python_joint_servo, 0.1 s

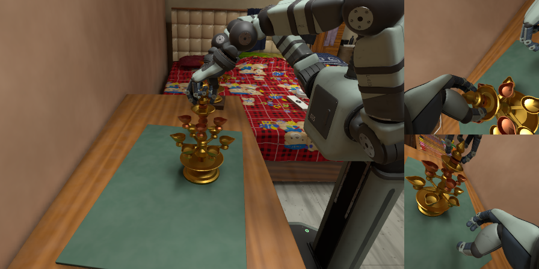R joints 149 49 45 112 40 -23 -49, 481 -178 208, -9 12 -99, 84 55 -1, 35, tips 13 16 104, 20 63 105, 5 63 105, -8 34 55. L joints 155 7 55 100 54 -23 0, 490 21 274, -1 0 -100, -100 5 1, 36, tips 13 -15 104, 20 -63 105, 5 -63 105, -9 -33 55. Torso joints 618. Base. Camera 508 693 547, -2 -87 -50, -100 1 2
right.servo_j([2.604, 0.850, 0.781, 1.952, 0.705, -0.403, -0.863])
right.gripper.move(0.035)
right.move_thumb(0.013, 0.016, 0.104)
right.move_index(0.020, 0.063, 0.105)
right.move_middle(0.005, 0.063, 0.105)
right.move_ring(-0.008, 0.034, 0.055)
left.servo_j([2.703, 0.121, 0.968, 1.743, 0.935, -0.397, -0.006])
left.gripper.move(0.036)
left.move_thumb(0.013, -0.015, 0.104)
left.move_index(0.020, -0.063, 0.105)
left.move_middle(0.005, -0.063, 0.105)
left.move_ring(-0.009, -0.033, 0.055)
torso.move(0.618)
base.move(0.000, 0.000, 0.000)

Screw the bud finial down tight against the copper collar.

right.move_thumb(0.013, 0.015, 0.104)
right.move_index(0.020, 0.062, 0.105)
right.move_middle(0.005, 0.063, 0.106)
left.servo_j([2.707, -0.078, 0.949, 1.596, 1.145, -0.523, 0.293])
left.gripper.move(0.035)
left.move_thumb(0.013, -0.016, 0.104)
left.move_index(0.020, -0.062, 0.105)
left.move_middle(0.005, -0.062, 0.105)
